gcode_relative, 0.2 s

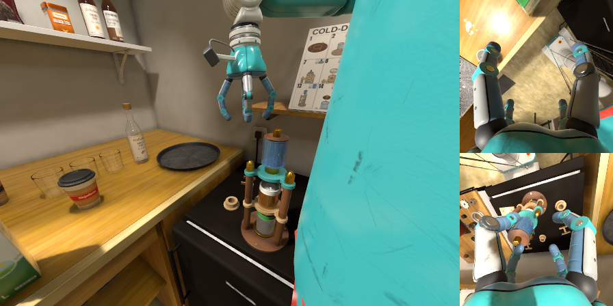R 279 -398 376, -10 4 -99, 50 -86 -8, 71, tips 0 -42 123, 41 0 123, 0 43 123, -41 0 123. L 477 103 426, 0 0 -100, 0 -100 0, 126, tips 0 73 123, 73 0 123, 0 -73 123, -73 0 123. Base. Head -58 25. Camera 125 -78 443, 48 -77 -42, -85 -53 0

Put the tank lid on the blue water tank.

T1 G91 G1 X34.2 Y19.8 Z4.1 A-1.2 B-2.7 C-0.1 S70.1
